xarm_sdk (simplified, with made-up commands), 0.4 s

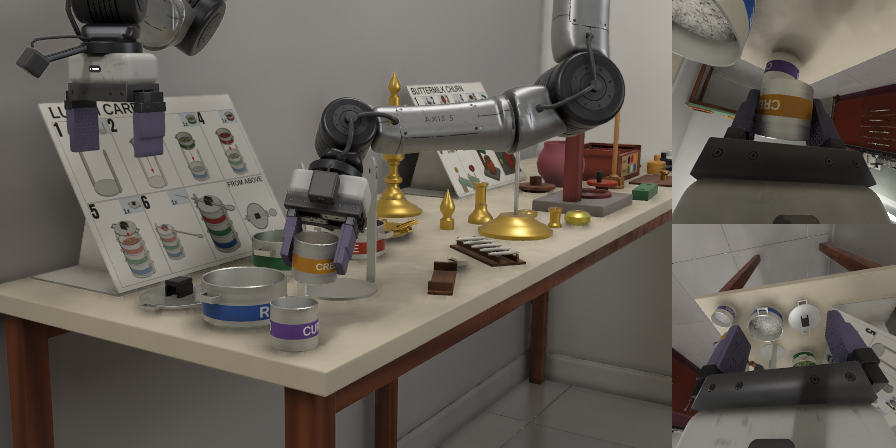R 611 -109 233, 0 0 -100, 3 -100 0, 94. L 477 82 96, 57 13 -81, -34 93 -10, 55. Base. Camera 1327 684 331, -82 -55 -18, -56 83 0
right.set_servo_cartesian([611.3, -108.6, 233.2, 179.9, 0.0, 1.8])
right.set_gripper_position(850)
left.set_servo_cartesian([476.8, 82.1, 96.3, -173.2, 35.3, -156.0])
left.set_gripper_position(495)
base.move(0.0, 0.0, 0.0)

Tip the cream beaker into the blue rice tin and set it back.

right.set_servo_cartesian([611.4, -108.5, 233.3, 179.9, -0.1, 1.8])
left.set_servo_cartesian([503.5, 2.6, 111.3, -164.3, 25.4, -151.8])
left.set_gripper_position(460)
base.move(-0.3, 0.0, 0.0)
